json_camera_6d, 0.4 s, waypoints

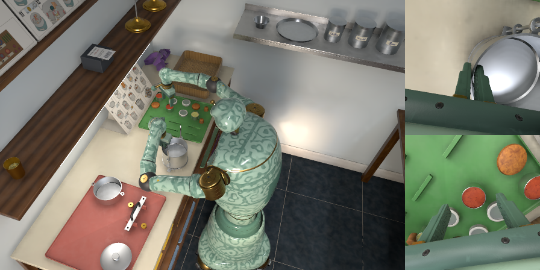R -217 -213 2121, -4 66 75, -62 -60 50, 74. L -215 55 1878, 5 48 87, 94 28 -21, 7. Base. Camera 1556, 4 -66 -75
{"right": {"position": [-0.217, -0.213, 2.121], "rotation": [-0.781, 0.447, -0.437, -0.623, -0.601, 0.500], "gripper": 0.074}, "left": {"position": [-0.215, 0.055, 1.878], "rotation": [0.346, -0.830, 0.438, 0.937, 0.281, -0.207], "gripper": 0.007}, "base": [0.000, 0.000, 0.000]}

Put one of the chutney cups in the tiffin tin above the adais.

{"right": {"position": [-0.218, -0.213, 2.121], "rotation": [-0.781, 0.447, -0.437, -0.623, -0.602, 0.500], "gripper": 0.074}, "left": {"position": [-0.215, 0.054, 1.876], "rotation": [0.347, -0.826, 0.445, 0.937, 0.283, -0.206], "gripper": 0.020}, "base": [0.000, 0.000, 0.000]}
